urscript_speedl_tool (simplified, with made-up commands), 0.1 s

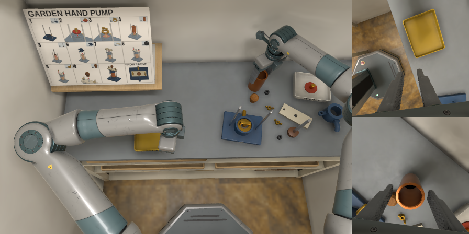R 363 1018 571, 0 100 0, 87 0 50, 80. L -20 907 243, 0 100 0, 16 0 99, 31. Base. Camera 1916, 0 94 35, 100 0 0

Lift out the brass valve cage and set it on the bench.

right: speedl(in_tool([-0.029, -0.041, -0.147, 0.00, 0.00, -0.26]), a=5)
right: rq_move(112)
left: speedl(in_tool([0.000, 0.000, 0.000, 0.00, 0.00, 0.00]), a=5)
left: rq_move(193)
set_base([0.000, 0.000, 0.00])
